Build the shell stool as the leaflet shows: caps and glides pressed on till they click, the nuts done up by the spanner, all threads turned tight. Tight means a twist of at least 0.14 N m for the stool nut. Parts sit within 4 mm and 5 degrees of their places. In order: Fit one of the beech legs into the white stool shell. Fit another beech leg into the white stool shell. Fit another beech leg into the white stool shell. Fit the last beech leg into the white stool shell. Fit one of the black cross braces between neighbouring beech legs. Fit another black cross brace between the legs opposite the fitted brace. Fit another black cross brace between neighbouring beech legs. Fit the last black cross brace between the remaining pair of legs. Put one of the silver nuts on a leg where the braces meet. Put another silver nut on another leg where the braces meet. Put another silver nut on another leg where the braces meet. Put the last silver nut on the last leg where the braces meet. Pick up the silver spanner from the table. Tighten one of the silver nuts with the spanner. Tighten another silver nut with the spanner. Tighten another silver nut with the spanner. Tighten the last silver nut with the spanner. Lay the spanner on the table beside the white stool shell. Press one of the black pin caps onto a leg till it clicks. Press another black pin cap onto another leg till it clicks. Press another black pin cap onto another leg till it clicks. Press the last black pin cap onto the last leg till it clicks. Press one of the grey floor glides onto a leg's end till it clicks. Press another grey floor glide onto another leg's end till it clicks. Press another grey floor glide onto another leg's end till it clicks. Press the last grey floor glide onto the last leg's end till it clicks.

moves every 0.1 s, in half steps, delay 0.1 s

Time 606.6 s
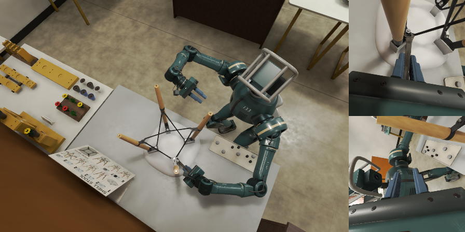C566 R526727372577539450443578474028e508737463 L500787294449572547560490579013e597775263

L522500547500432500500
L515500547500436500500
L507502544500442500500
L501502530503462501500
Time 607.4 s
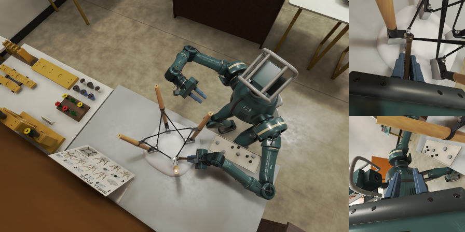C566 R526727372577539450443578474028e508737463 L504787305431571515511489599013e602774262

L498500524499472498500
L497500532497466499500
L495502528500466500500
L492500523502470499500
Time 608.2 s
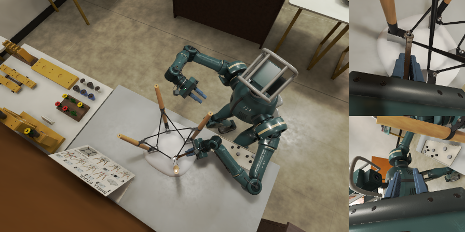C566 R526727372577539449443578474028e508737463 L501787313431571488473490596013e587775268

L499500482503520501500
L503500473500534500500
L502496464499546498500
L501496462497550499500
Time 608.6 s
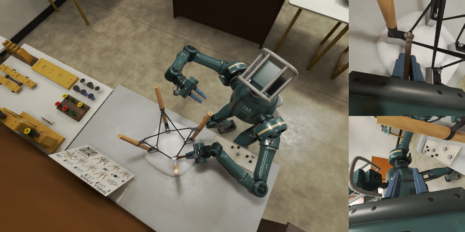C566 R526727372577539449443578474028e508737463 L502787307430572507498488599013e597775263

L496496461498552501500
L493498460499554503500
L491500464498554504500
L486500467496554500500
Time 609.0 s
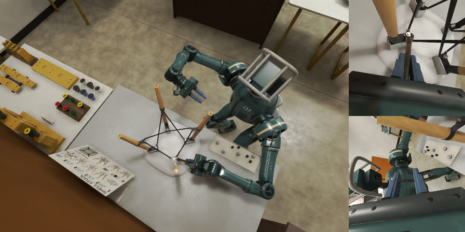C566 R526727372577539449443578474028e508737463 L500787299439571536540488591013e601775262

L482500469496552500500
L480502470497552502500
L482502476498546501500
L495502484498526501500
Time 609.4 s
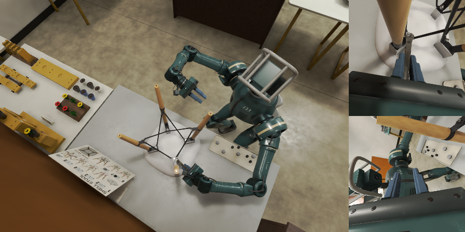C566 R526727372577539449443578474028e508737463 L496787293458571556572489569013e589774266

L511502491498504501500
L525498507497476499500
L528496525497452499500
L531500538500438500500
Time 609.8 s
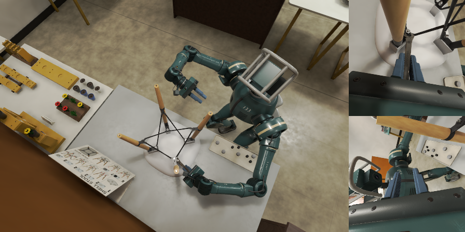C566 R526727372577539449443578474028e508737463 L500787294450572547560490579013e597775263

L524502546501432502500
L516502548501434502500
L506500547500440500500
L500500528502462499500
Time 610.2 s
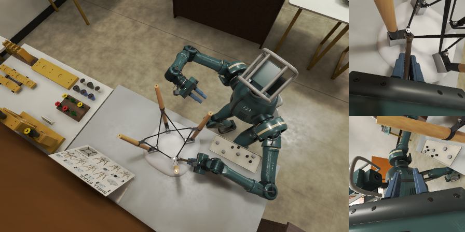C566 R526727372577539450443578474028e508737463 L504787304432571518517491598013e603773261

L499500510503486501500
L500502500
hold
L498500501499498498500
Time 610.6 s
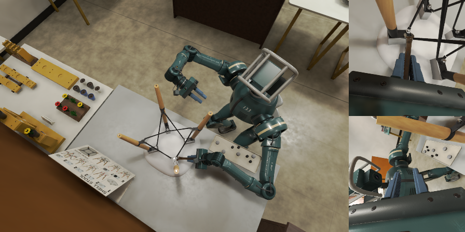C566 R526727372577539450443578474028e508737463 L504787306431571515510489599013e603773262

L500500512499488498500
L501500522500476500500
L499498526500470500500
L494500526502468499500
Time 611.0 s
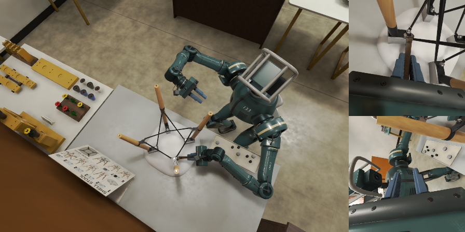C566 R526727372577539449443578474028e508737463 L504787309429571503494490599013e597774263

L492502523502470499500
L492502518500472500500
L493500511500482500500
L491500505500490500500
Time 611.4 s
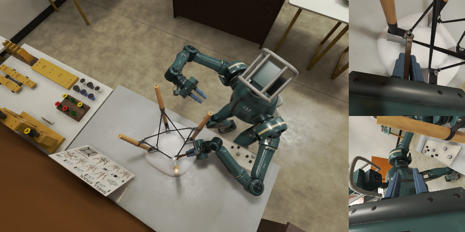C566 R526727372577539449443578474028e508737463 L502788313430571488473490596013e588774267

L494498494500504500500
L500498484500518500500
L503498473502534499500
L503500466500544500500
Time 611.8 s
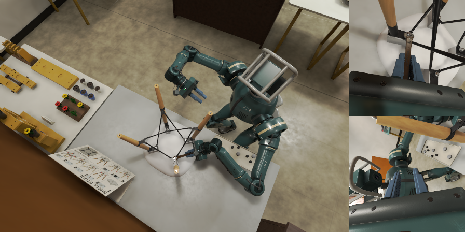C566 R526727372577539449443578474028e508737463 L502787310430571499487489599013e593774265

L501498462498548501500
L497498463498548501500
L494498462498550501500
L490498462497554502500
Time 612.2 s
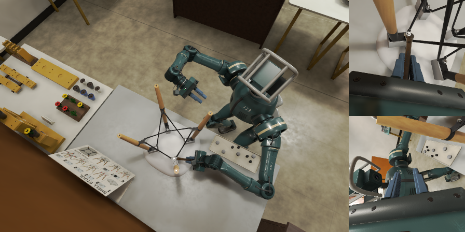C566 R526727372577539449443578474028e508737463 L501787302435571527527488596013e602774262

L486500464497554502500
L481500467497554502500
L480500470497550502500
L481502474497546502500
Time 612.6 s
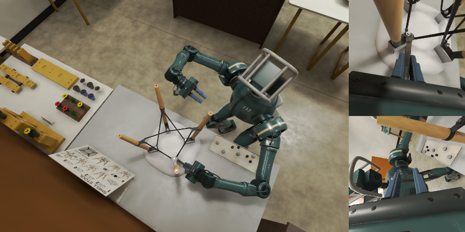C566 R526727372577539449443578474028e508737463 L498787295452572550563489577013e594775264

L492500482497530502500
L507500489498508501500
L523500503498480501500
L528498521500456500500
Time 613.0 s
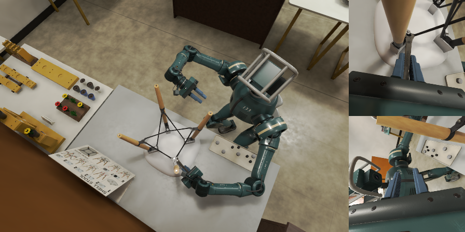C566 R526727372577539449443578474028e508737463 L498787293455572553569491572013e593774265

L529498534500440500500
L524498546500432500500
L518502547501436502500
L508502546503440501500
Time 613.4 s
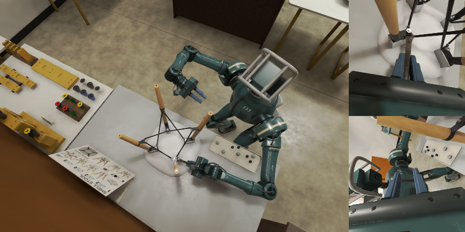C566 R526727372577539449443578474028e508737463 L504787301435571526528491596013e605773261

L500502532502458499500
L498500513502482499500
L499500503
hold
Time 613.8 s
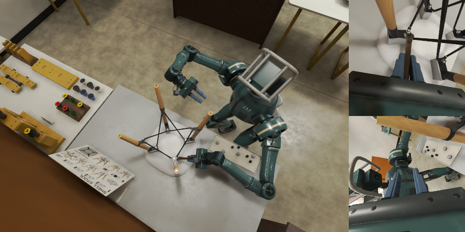C566 R526727372577539450443578474028e508737463 L504787306431571514509490599013e602773262

hold
L500500507500492500500
L500500521500478500500e478496506
L499500531498468501500e460496511
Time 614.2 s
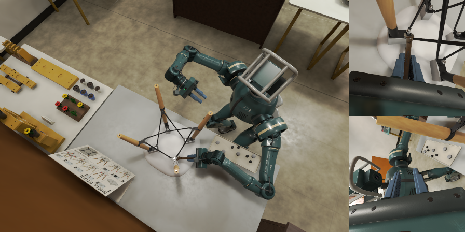C566 R526727372577539450443578474028e508737463 L504787308430571508501490599013e600773262

L496500530500466500500e451496514
L493502525502470499500e450498517
L490502519502472499500e453500518
L491500512502480499500e463500516
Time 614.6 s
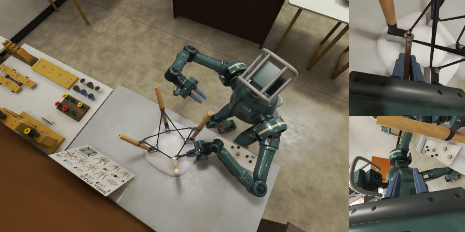C566 R526727372577539449443578474028e508738463 L502788313430571490476490597013e589772266

L493500504500490500500e477502513
L495500496500502500500
L496498486500514500500
L502498476500530500500
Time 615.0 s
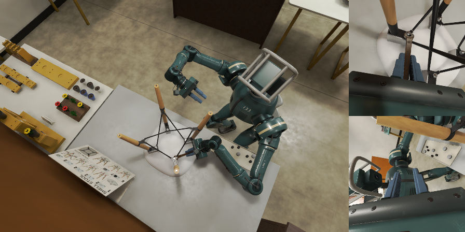C566 R526727372577539449443578474028e508737463 L501787312430571491477490597013e589773266

L504498467502542499500
L504500463500550500500
L499498462498552501500
L496498461498554501500
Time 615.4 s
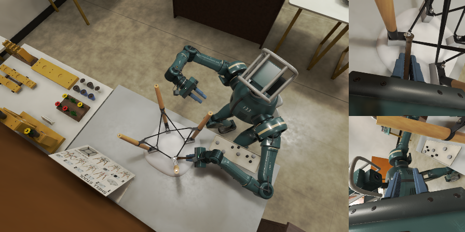C566 R526727372577539449443578474028e508738463 L502787305432571518514488598013e602772262

L491496464497554499500
L486498464497554502500
L483500466497552502500
L479500468497550502500
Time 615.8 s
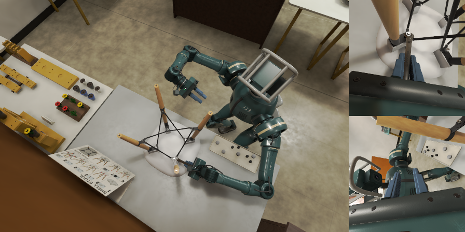C566 R526727372577539449443578474028e508737463 L499787297446572545554489583013e598773263

L480502473497548502500
L488502479498534504500
L504502486
L520500498498486501500
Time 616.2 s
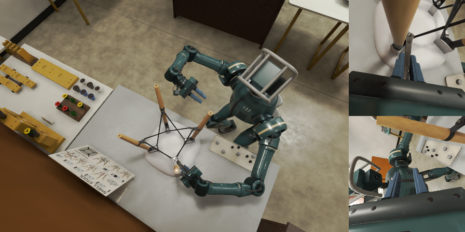C566 R526727372577539449443578474028e508737463 L497787292458572556574490567013e590773266

L528498516500460500500
L531498533500442500500
L528498544500434500500
L518500547500434500500
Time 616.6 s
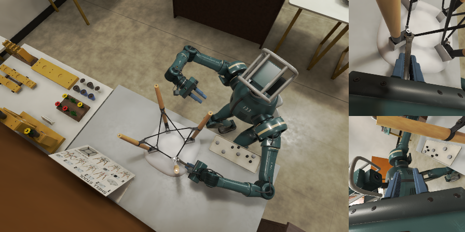C566 R526727372577539450443578474028e508737463 L503787298440572535542491590013e604772261

L508502546501438502500
L503504537503452501500
L499502519503476501500
hold
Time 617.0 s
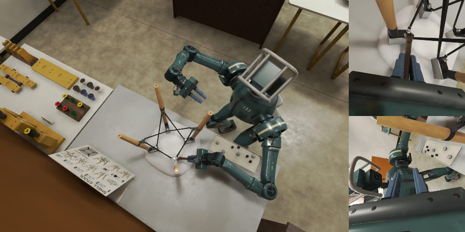C566 R526727372577539449443578474028e508737463 L504788306430571513509490599013e603772261

hold
hold
L501496509501492497500
L501498518501482497500
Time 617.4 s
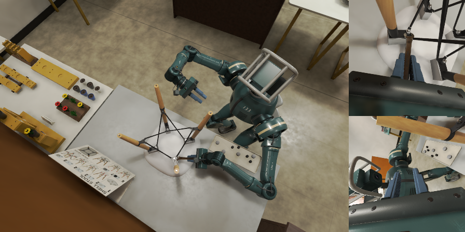C566 R526727372577539450443578474028e508737463 L504787306431571512507490599013e602772262

L498500524499474498500
L494502526500468500500
L493502525500470500500
L494502517500476500500
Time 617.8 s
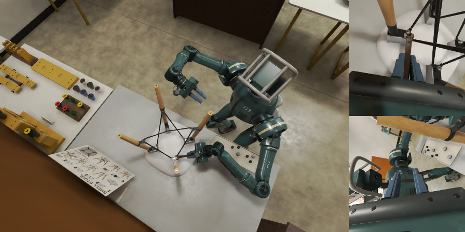C566 R526727372577539449443578474028e508737463 L503787312429571495484490598013e593772265

L492500507502486499500
L491502501502494499500
L491500489502506499500
L497502479500520500500
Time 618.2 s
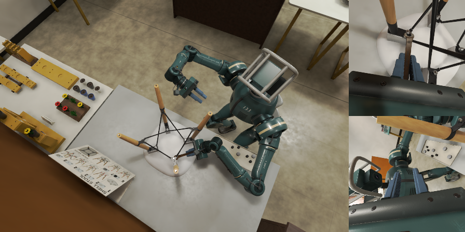C566 R526727372577539449443578474028e508737463 L502787312430571493479489597013e590772266

L502500471499532498500
L501500465499542498500e554492481
L499498462500548500500e547488485
L495498464498550501500
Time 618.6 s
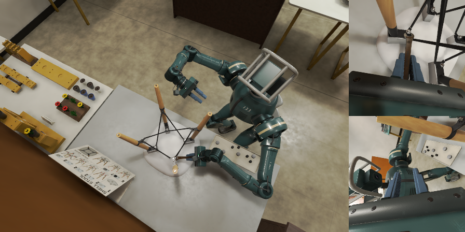C566 R526727372577539449443578474028e508738463 L502787305432572516511489599013e601771262

L491498464499552503500
L487498466499554503500
L484500468498554501500
L480500473497552499500
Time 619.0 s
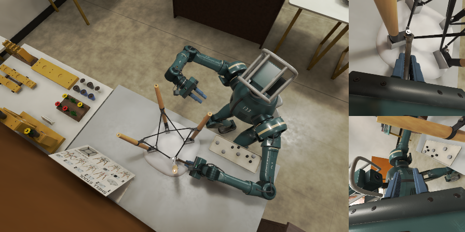C566 R526727372577539449443578474028e508738463 L500787297444572541549489586013e600772262

L479502475500552500500
L482502480501548502500
L494500490499530503500
L511498498498506501500
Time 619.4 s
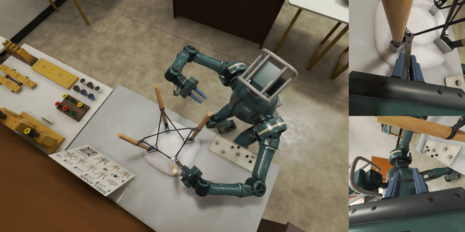C566 R526727372577539449443578474028e508738463 L496787292459572556574489567013e590772266

L524498514497476499500
L530500524499452498500
L531500538500438500500
L524498546500432500500
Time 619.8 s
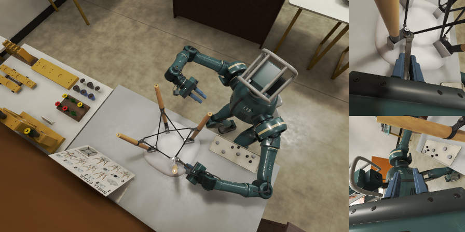C566 R526727372577539449443578474028e508738463 L502787297444572540550490586013e602772261

L514500549500434500500
L504502544500442500500
L501502530501462502500
L500502512503486501500
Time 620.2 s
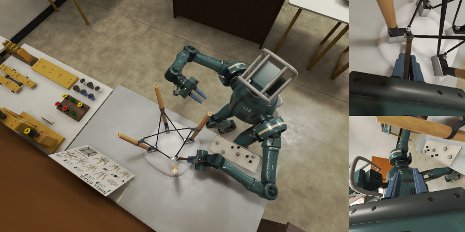C566 R526727372577539450443578474028e508738463 L504787306431571513510491599013e603770261

hold
hold
L493502504502500499500
L488502507502498499500
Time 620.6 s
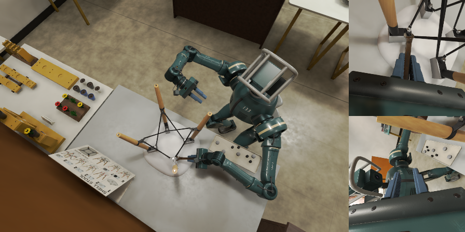C566 R526727372577539450443578474028e508738463 L504787306431571513509490599013e603770261

L491502512500492500500
L496502516500484500500
L495500519501478497500
L494500517501478497500
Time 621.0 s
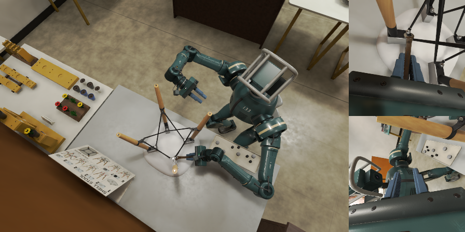C566 R526727372577539449443578474028e508738463 L502787309429571504496490599013e597771263

L493500511502486499500
L492502502
L493502492501508502500
L495498484500520500500
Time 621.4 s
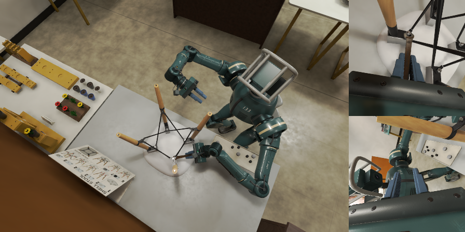C566 R526727372577539449443578474028e508738463 L501788309429571501491490599013e595771264

L498498476502532499500
L498498469502542499500
L498500469500544500500
L494500469498544501500
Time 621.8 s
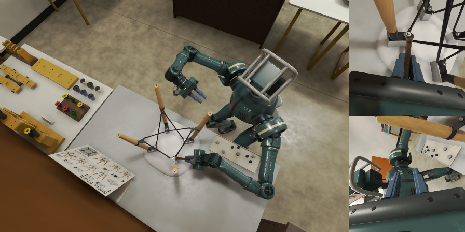C566 R526727372577539449443578474028e508738463 L500787303434571523521488597013e601771262

L491500468497546502500
L488500470497546502500
L486500471497544502500
L482500473497544502500
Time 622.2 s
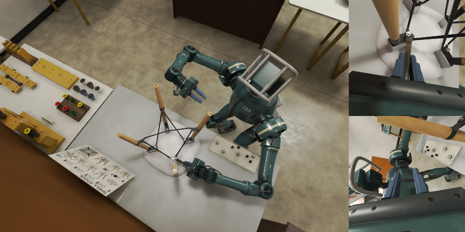C566 R526727372577539449443578474028e508738463 L497787297446571544554489584013e597772263

L481500474498544501500
L483500478498540501500
L496500486498522501500
L512498493498500501500
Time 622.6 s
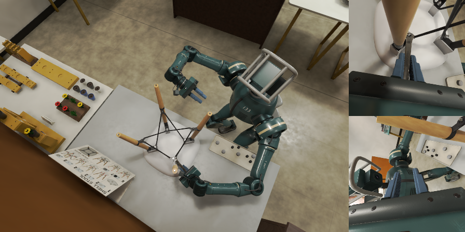C566 R526727372577539449443578474028e508738463 L494787292460572557575489566013e587772267

L525498507498474501500
L530498524500452500500
L530500536500440500500
L525498543500436500500
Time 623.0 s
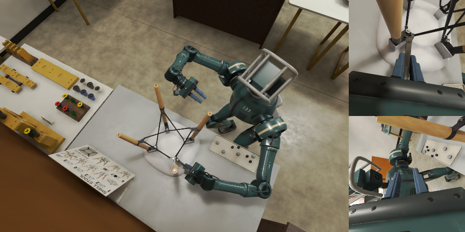C566 R526727372577539450443578474028e508738463 L500787297444572541551491586013e601772262

L516500548500436500500
L507502544501442502500
L501502530503460501500
hold
